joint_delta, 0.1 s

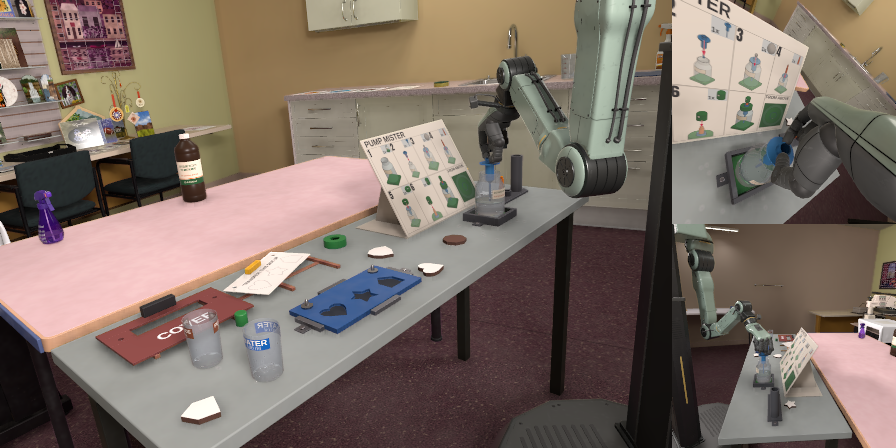R joints 78 -1 126 -4 -89 5, 176 -444 156, 0 0 -100, 9 -100 0, 8, tips 22 37 128, 24 73 131, 8 54 76, -13 52 67. Torso joints 617. Base. Camera 480 940 458, 9 -95 -31, -99 -6 -9

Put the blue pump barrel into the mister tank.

R500494493500516501492t501506498i501494497m500500500r500500500 B500500500
